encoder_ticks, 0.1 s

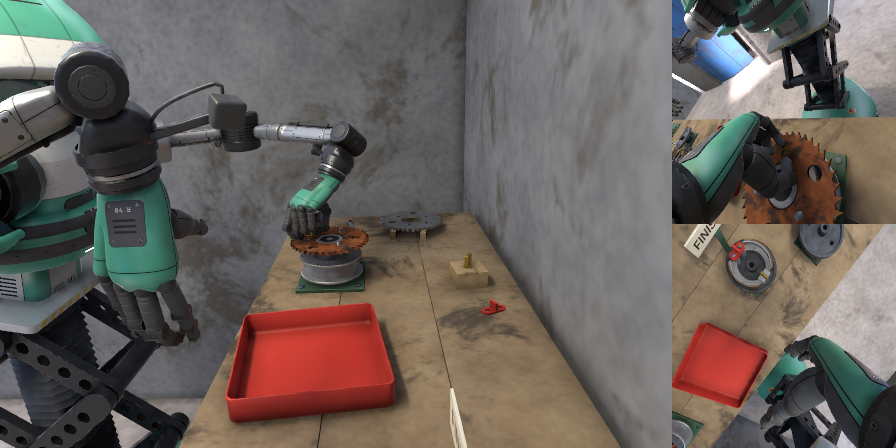R joints 89 77 -54 101 -77 110 -62, 451 -336 1046, 1 74 -67, -1 -67 -74, 96, tips 15 -12 123, 21 106 124, 4 106 125, -13 107 122, -28 104 102. L joints 101 34 -92 73 127 -97 -102, 504 129 912, 0 0 -100, 78 62 0, 10, tips 18 -30 107, 18 -65 108, 6 -44 74, -10 -41 66, -21 -39 60. Torso joints 201. Base. Camera 654 -775 1249, -10 94 -32, 99 8 -7
3057,2925,1435,3192,1172,3302,1342,96,15,-12,123,21,106,124,4,106,125,-13,107,122,-28,104,102,3196,2439,996,2873,3498,949,886,10,18,-30,107,18,-65,108,6,-44,74,-10,-41,66,-21,-39,60,201,0,0,2048

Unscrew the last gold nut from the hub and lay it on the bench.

3058,2925,1435,3193,1172,3302,1343,96,15,-12,123,21,106,124,4,106,125,-13,107,122,-28,104,102,3196,2444,996,2879,3496,958,903,3,18,-35,107,19,-59,108,6,-44,74,-10,-41,65,-22,-40,59,201,0,0,2048
